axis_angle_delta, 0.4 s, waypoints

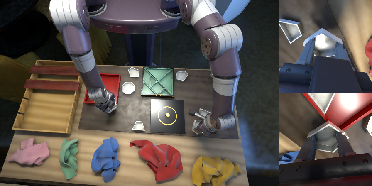R 476 -115 889, 0 0 -100, -87 49 0, 48. L 559 364 889, -1 0 -100, 76 -64 0, 48. Base. Camera 665 88 1645, -34 -5 -94, -7 100 -3

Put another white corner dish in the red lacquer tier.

right position: 0.0 0.0 0.0; gripper: 5.4
left position: 0.0 0.0 0.0; rotation: 0.74 -0.52 0.42 0.1; gripper: 5.4
base: 0.0 -0.6 0.0
